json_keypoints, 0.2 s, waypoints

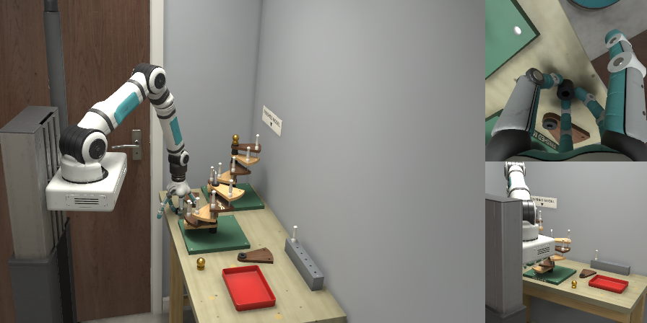R 352 408 -4, 1 -1 -100, -26 97 -1, 27, tips 0 -22 146, 89 -29 146, 13 17 146, -13 17 146, -89 -29 145. Base. Camera 409 -1472 1017, 10 92 -38, 99 -8 7
{"arm": {"points": [350.3, 409.2, 116.3, 358.0, 385.5, -3.4, 345.9, 430.8, -4.0], "thumb": [0.0, -22.2, 146.2], "index": [88.5, -28.7, 145.5], "middle": [13.0, 16.8, 145.8], "ring": [-12.5, 16.8, 146.0], "little": [-89.2, -29.2, 145.5]}, "base": [0.0, 0.0, 0.000]}

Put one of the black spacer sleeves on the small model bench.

{"arm": {"points": [350.3, 409.3, 116.2, 360.0, 377.9, -3.4, 343.9, 438.3, -4.2], "thumb": [0.0, -28.2, 146.1], "index": [105.6, -34.4, 135.3], "middle": [18.2, 24.5, 145.8], "ring": [-16.9, 23.4, 146.1], "little": [-104.3, -33.9, 135.7]}, "base": [0.0, 0.1, 0.000]}
